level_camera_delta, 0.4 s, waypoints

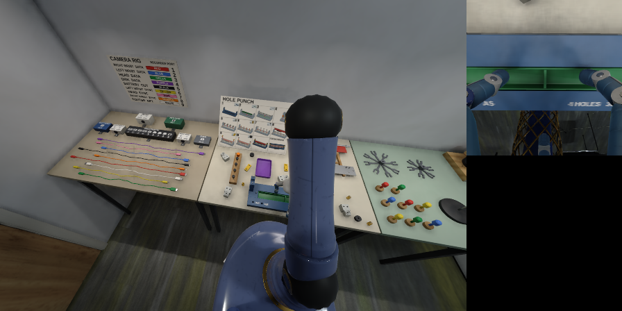R 255 738 321, -1 100 -7, 77 -3 -64, 114, tips 0 -57 147, 49 28 147, -71 41 147. Base. Camera 790, 0 79 62, 100 0 0

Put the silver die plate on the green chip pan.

R533488539502464502489t500499500i500500500m515491500 B500500500
